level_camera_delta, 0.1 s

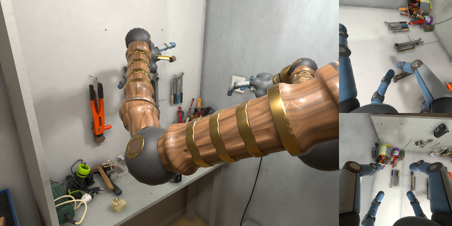R 329 303 947, -46 60 65, -85 -50 -15, 110, tips 0 -65 179, 65 0 179, 0 65 179, -65 0 179. L -94 171 987, 1 43 90, 64 69 -34, 15, tips 0 17 179, 146 0 157, 0 -17 179, -146 0 157. Camera 694, 1 37 93, 100 -2 0

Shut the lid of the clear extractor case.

R499517500500500500501t500500500i500500500m500500500r500500500 L500517500t500500500i500500500m500500500r500500500
